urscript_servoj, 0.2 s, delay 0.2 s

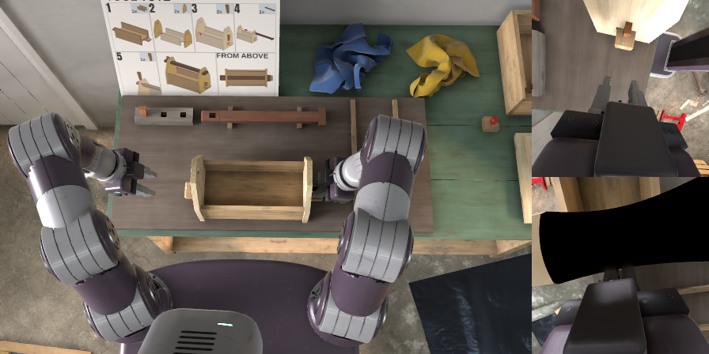R joints 14 30 54 91 -114 -27 11, 354 -166 888, 1 42 -91, 100 -1 0, 11. L joints 24 29 45 95 47 30 -159, 356 233 922, -1 -41 -91, -100 0 1, 34. Torso joints 814. Base. Camera -7 -58 2192, 29 1 -96, 1 -100 -1
servoj([0.2406, 0.5171, 0.9485, 1.5807, -1.9841, -0.4641, 0.1982]) # right
rq_move(225) # right
servoj([0.4258, 0.5059, 0.7882, 1.6567, 0.8204, 0.5263, -2.7837]) # left
rq_move(163) # left
set_torso([0.814])
set_base([0.000, 0.000, 0.0000])

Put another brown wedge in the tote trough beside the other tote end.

servoj([0.2415, 0.5192, 0.9481, 1.5796, -1.9856, -0.4634, 0.1988]) # right
rq_move(148) # right
servoj([0.4264, 0.5056, 0.7889, 1.6565, 0.8208, 0.5263, -2.7849]) # left
set_base([0.000, 0.000, 0.0001])
